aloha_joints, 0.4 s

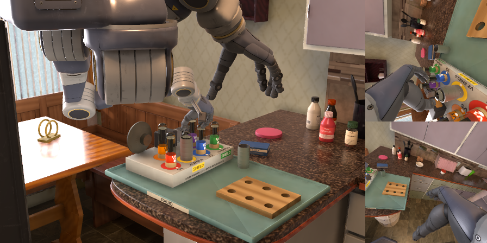R joints -75 94 45 140 -86 -109 -51, 324 -124 413, 3 26 -96, 100 -4 2, 96, tips 15 -12 123, 21 106 124, 4 106 125, -13 107 122, -28 104 102. L joints 67 48 -88 101 0 -83 22, 501 390 173, -6 60 -80, -99 -11 -1, 55, tips 15 -12 125, 23 -82 126, 6 -82 126, -10 -41 65, -22 -40 59. Torso joints 781. Base. Camera -134 -797 603, 43 85 -30, 89 -45 0
[1.170, 0.831, -1.529, 1.754, -0.002, -1.453, 0.381, 0.57, 0.015, -0.012, 0.125, 0.023, -0.082, 0.126, 0.006, -0.082, 0.126, -0.010, -0.041, 0.065, -0.022, -0.040, 0.059, -1.301, 1.635, 0.789, 2.436, -1.493, -1.909, -0.893, 1.00, 0.015, -0.012, 0.123, 0.021, 0.106, 0.124, 0.004, 0.106, 0.125, -0.013, 0.107, 0.122, -0.028, 0.104, 0.102, 0.781, 0.000, 0.000, 0.000]

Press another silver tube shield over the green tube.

[1.003, 0.946, -1.479, 1.539, 0.132, -1.200, 0.260, 0.57, 0.015, -0.011, 0.125, 0.023, -0.082, 0.126, 0.005, -0.082, 0.125, -0.010, -0.040, 0.066, -0.022, -0.040, 0.060, -1.301, 1.636, 0.786, 2.436, -1.496, -1.910, -0.894, 1.00, 0.015, -0.012, 0.123, 0.021, 0.106, 0.124, 0.004, 0.106, 0.125, -0.013, 0.107, 0.122, -0.028, 0.104, 0.102, 0.781, 0.000, 0.000, 0.000]
